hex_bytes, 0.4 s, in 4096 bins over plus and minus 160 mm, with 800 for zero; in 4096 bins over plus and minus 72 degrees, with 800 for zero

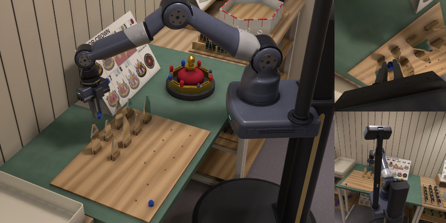R -255 987 1357, 11 99 -11, 73 0 69, 17. Base. Camera 1119, 0 59 81, 100 1 0

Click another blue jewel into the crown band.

7B5C636457F77FF7B0FFF800800800
